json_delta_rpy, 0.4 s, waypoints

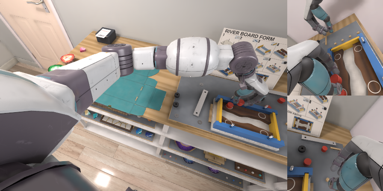R 721 -370 145, 0 0 -100, 97 -26 0, 17, tips 21 39 154, 30 76 155, 5 76 154. L 653 -142 135, 1 0 -100, -43 90 0, 19, tips 21 -37 153, 30 -78 154, 6 -76 154. Base. Camera 108 40 674, 49 32 -81, 55 -84 0

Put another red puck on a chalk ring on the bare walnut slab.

{"right": {"position": {"x": 0.0, "y": -0.6, "z": -0.4}, "thumb": {"thumb_x": -0.1, "thumb_y": 0.4, "thumb_z": -0.1}, "index": {"index_x": 0.0, "index_y": 0.1, "index_z": 0.0}, "middle": {"middle_x": 0.0, "middle_y": 0.6, "middle_z": 0.1}}, "left": {"position": {"x": -81.8, "y": -0.3, "z": -5.2}, "rotation": {"roll": 0.0, "pitch": 0.3, "yaw": 7.6}, "grip": 0.04, "thumb": {"thumb_x": 1.1, "thumb_y": -15.0, "thumb_z": -4.0}, "index": {"index_x": -0.5, "index_y": 10.0, "index_z": -3.0}, "middle": {"middle_x": 0.4, "middle_y": 5.0, "middle_z": -2.0}}, "base": {"forward": 0.2, "left": -0.2, "turn_left": 0.0}}
